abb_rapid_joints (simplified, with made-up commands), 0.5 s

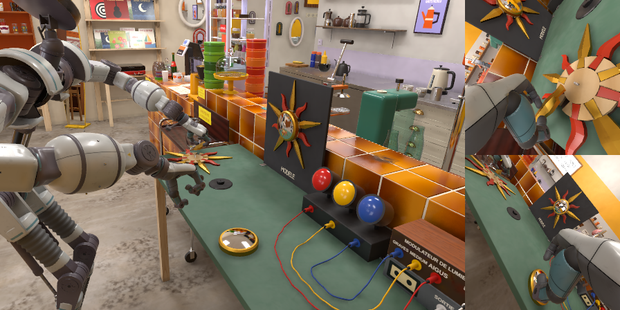R joints 76 86 -75 132 39 -30 21, 580 -313 147, 37 -7 -93, 68 70 22, 21, tips 24 29 133, 25 87 136, 9 54 93. L joints 60 80 -64 115 25 -41 33, 640 475 43, 22 36 -91, -91 40 -6, 10, tips 23 -36 133, 26 -77 136, 9 -56 79. Torso joints 481. Base. Camera 572 -1304 707, 12 92 -38, 99 -12 2
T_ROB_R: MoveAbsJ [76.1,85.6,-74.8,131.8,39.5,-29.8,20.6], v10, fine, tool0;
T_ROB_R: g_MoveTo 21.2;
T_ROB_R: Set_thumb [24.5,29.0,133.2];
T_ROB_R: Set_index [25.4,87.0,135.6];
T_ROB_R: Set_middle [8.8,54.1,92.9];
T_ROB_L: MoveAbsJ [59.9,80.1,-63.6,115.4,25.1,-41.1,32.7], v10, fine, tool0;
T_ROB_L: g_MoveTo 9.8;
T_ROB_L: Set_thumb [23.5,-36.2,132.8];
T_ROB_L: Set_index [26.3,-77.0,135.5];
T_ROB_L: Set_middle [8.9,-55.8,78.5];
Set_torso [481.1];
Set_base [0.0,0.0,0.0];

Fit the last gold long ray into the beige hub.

T_ROB_R: g_MoveTo 21.6;
T_ROB_R: Set_thumb [24.6,29.0,133.2];
T_ROB_R: Set_middle [8.8,54.1,93.0];
T_ROB_L: MoveAbsJ [57.5,79.4,-62.9,113.1,20.6,-43.1,39.3], v80, fine, tool0;
T_ROB_L: g_MoveTo 0.0;
T_ROB_L: Set_thumb [23.5,-39.3,131.8];
T_ROB_L: Set_index [27.3,-73.0,133.5];
T_ROB_L: Set_middle [8.9,-55.9,79.0];
